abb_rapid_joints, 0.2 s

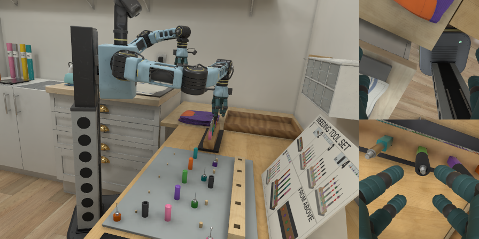R joints 83 34 -79 89 84 -97 -28, 516 -134 149, 0 0 -100, 14 99 0, 30, tips 18 -23 131, 19 23 131, -19 23 131, -19 -23 131. L joints 131 59 -107 115 -63 98 -35, 394 225 299, 0 0 -100, 0 -100 0, 112, tips 19 66 131, 19 -66 131, -19 -66 131, -19 66 131. Torso joints 622. Base. Camera 66 -1250 466, 22 93 -29, 98 -21 6
T_ROB_R: MoveAbsJ [83.1,33.6,-79.0,88.7,84.0,-96.7,-28.0], vmax, fine, tool0;
T_ROB_R: g_MoveTo 30.3;
T_ROB_R: Set_thumb [18.4,-23.3,131.3];
T_ROB_R: Set_index [18.6,23.2,131.4];
T_ROB_R: Set_middle [-18.6,23.2,130.9];
T_ROB_R: Set_ring [-18.6,-22.8,131.1];
T_ROB_L: MoveAbsJ [131.4,58.7,-106.9,115.2,-63.0,98.3,-34.6], vmax, fine, tool0;
T_ROB_L: g_MoveTo 111.7;
T_ROB_L: Set_thumb [18.6,66.1,131.0];
T_ROB_L: Set_index [18.6,-66.1,131.0];
T_ROB_L: Set_middle [-18.6,-66.1,131.0];
T_ROB_L: Set_ring [-18.6,66.1,131.0];
Set_torso [621.8];
Set_base [0.0,0.0,0.0];

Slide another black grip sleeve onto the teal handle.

T_ROB_R: MoveAbsJ [85.5,45.2,-77.2,99.0,88.4,-99.7,-28.7], vmax, fine, tool0;
T_ROB_R: g_MoveTo 30.6;
T_ROB_R: Set_thumb [18.4,-24.0,131.3];
T_ROB_R: Set_index [18.6,23.3,131.3];
T_ROB_R: Set_middle [-18.6,23.3,130.9];
T_ROB_R: Set_ring [-18.6,-22.2,131.0];
T_ROB_L: MoveAbsJ [131.4,58.6,-106.9,115.4,-63.0,98.3,-34.5], vmax, fine, tool0;
Set_base [-0.1,0.1,0.0];
